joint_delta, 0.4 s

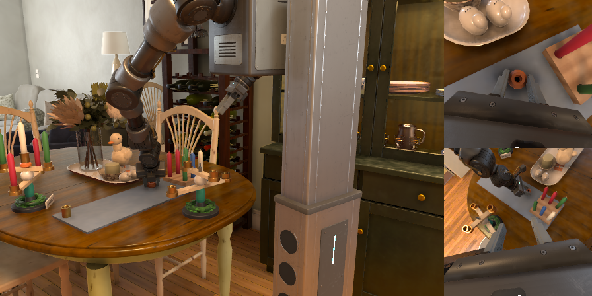R joints 63 40 -79 127 -53 -29 -88, 443 -77 327, 27 58 -76, 91 -42 0, 53. L joints 55 14 -122 51 -1 -18 -76, 625 140 25, 57 -25 -78, -40 -92 0, 36. Torso joints 906. Base. Camera -740 749 525, 79 -56 -23, -58 -82 0

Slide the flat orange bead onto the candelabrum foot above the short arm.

R500500500500500499501500 L530530505584484457502490 B500500500
